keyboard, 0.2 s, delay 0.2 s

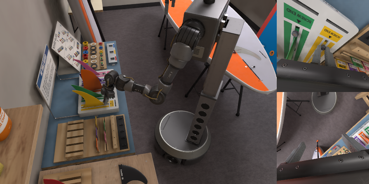R 200 597 1317, 0 100 0, -46 0 -89, 110. L -240 1053 897, -29 94 -19, 45 -4 -89, 13. Base. Camera 1105, -1 73 68, 100 1 0

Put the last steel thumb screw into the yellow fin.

L> d1 f2 x13
